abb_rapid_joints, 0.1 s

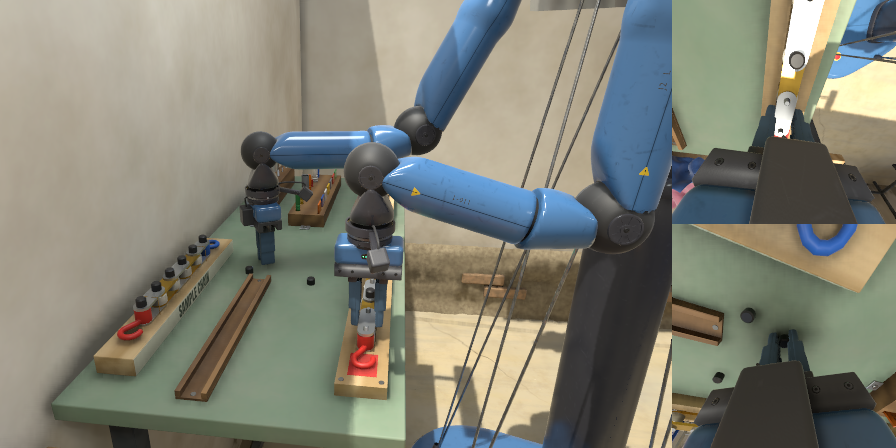R joints -5 21 71 0 -92 -11, 559 -175 14, 0 0 -100, 27 -96 0, 15. L joints -13 -4 110 0 -106 -91, 401 144 57, 0 0 -100, -97 24 0, 25. Torso joints 779. Base. Camera 522 777 452, -11 -93 -36, -99 11 1
T_ROB_R: MoveAbsJ [-4.8,20.8,70.6,0.0,-91.6,-11.1], vmax, fine, tool0;
T_ROB_R: g_MoveTo 15.3;
T_ROB_L: MoveAbsJ [-12.7,-3.8,109.7,-0.1,-106.0,-91.4], vmax, fine, tool0;
T_ROB_L: g_MoveTo 25.0;
Set_torso [778.8];
Set_base [0.0,0.0,0.0];

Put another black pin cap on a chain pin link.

T_ROB_R: MoveAbsJ [-4.8,20.8,70.5,0.0,-91.5,-11.2], vmax, fine, tool0;
T_ROB_R: g_MoveTo 0.0;
T_ROB_L: MoveAbsJ [-12.7,-3.8,109.4,-0.1,-105.6,-91.5], vmax, fine, tool0;
T_ROB_L: g_MoveTo 38.9;
Set_base [-0.1,0.1,0.0];
